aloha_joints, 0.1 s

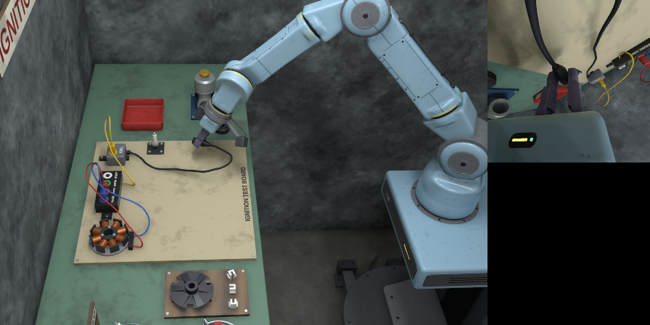R joints 27 41 18 96 -7 22 8, 676 -127 59, 47 6 -88, 39 88 27, 16. Torso joints 493. Camera 669 916 977, -8 -72 -69, -100 6 4
[0.464, 0.714, 0.307, 1.668, -0.128, 0.379, 0.133, 0.23, 0.493]

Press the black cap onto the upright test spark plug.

[0.458, 0.697, 0.279, 1.677, 0.037, 0.308, 0.335, 0.01, 0.493]
